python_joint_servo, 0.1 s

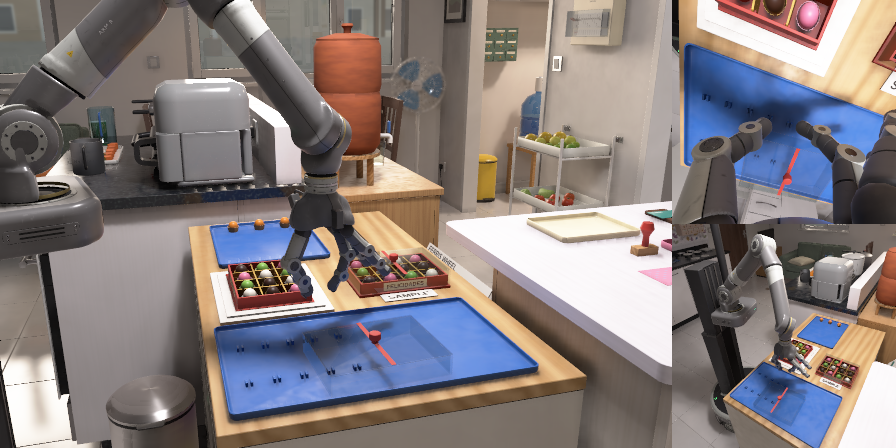R joints 4 40 -34 109 18 49 -70, 498 -265 101, -3 0 -100, 100 4 -3, 32, tips 0 -29 176, 30 125 157, 0 27 178, -30 125 157. Torso joints 808. Base. Camera -8 -1214 535, 47 83 -29, 87 -50 -1
arm.servo_j([0.063, 0.693, -0.590, 1.898, 0.309, 0.860, -1.221])
arm.gripper.move(0.032)
arm.move_thumb(0.000, -0.029, 0.176)
arm.move_index(0.030, 0.125, 0.157)
arm.move_middle(0.000, 0.027, 0.178)
arm.move_ring(-0.030, 0.125, 0.157)
torso.move(0.808)
base.move(0.000, 0.000, 0.000)

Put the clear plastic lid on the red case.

arm.servo_j([0.158, 0.751, -0.595, 1.796, 0.327, 0.911, -1.234])
arm.move_index(0.030, 0.125, 0.156)
arm.move_ring(-0.030, 0.125, 0.156)
